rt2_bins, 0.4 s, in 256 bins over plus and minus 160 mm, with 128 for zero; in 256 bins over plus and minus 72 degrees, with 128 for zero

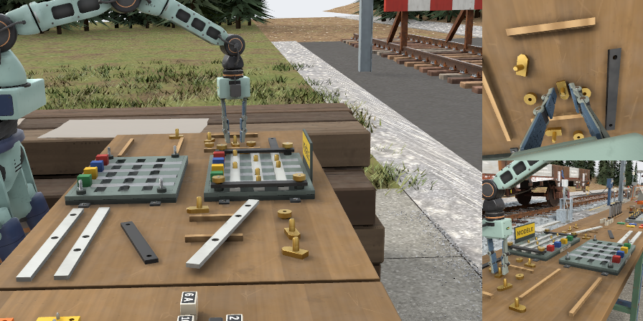R 674 179 34, 0 -2 -100, 99 15 0, 34. Base. Camera 675 -1828 439, 1 97 -24, 100 -1 -2

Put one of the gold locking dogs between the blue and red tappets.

0 128 128 128 128 128 128 255 128 128 128
